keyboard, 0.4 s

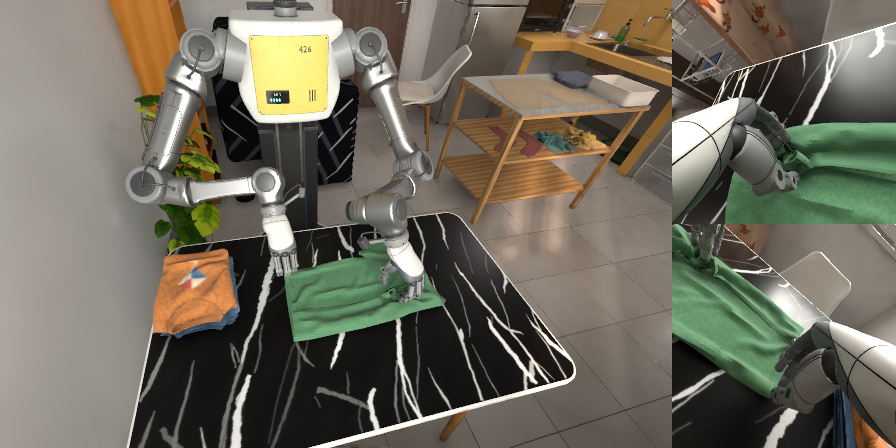R -105 677 572, 0 100 0, 31 0 -95, 22, tips 15 32 134, 25 70 135, 6 70 135, -12 70 131. L 181 679 499, -14 98 11, -77 -18 62, 45, tips 14 -20 134, 25 -81 136, 6 -81 135, -11 -82 131. Base. Camera 1461, 3 67 74, 100 -4 0

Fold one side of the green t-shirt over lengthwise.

R> x1 L> a2 f17 w1
